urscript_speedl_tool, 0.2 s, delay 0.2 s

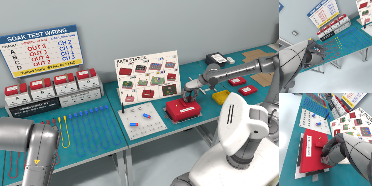R 295 916 1016, 1 100 -1, -99 2 17, 18, tips 16 34 135, 26 67 135, 7 68 136, -11 44 71. L -346 609 434, 0 100 0, 54 0 -84, 0, tips 27 -85 103, 30 -114 134, 6 -44 70, -11 -41 63. Base. Camera 998, -1 65 76, 100 1 0

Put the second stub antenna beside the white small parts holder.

speedl(in_tool([0.002, -0.002, 0.002, 0.00, 0.00, 1.20]), a=5) # right
rq_move(212) # right
set_thumb([0.000, 0.000, 0.000]) # right
set_index([0.000, 0.000, 0.000]) # right
set_middle([0.000, 0.000, 0.000]) # right
set_ring([0.000, 0.000, 0.000]) # right
speedl(in_tool([0.002, 0.001, -0.001, 0.00, 0.00, 0.00]), a=5) # left
rq_move(255) # left
set_thumb([0.000, 0.000, 0.000]) # left
set_index([0.000, 0.000, 0.000]) # left
set_middle([0.000, 0.000, 0.000]) # left
set_ring([0.000, 0.000, 0.000]) # left
set_base([0.000, 0.000, 0.00])
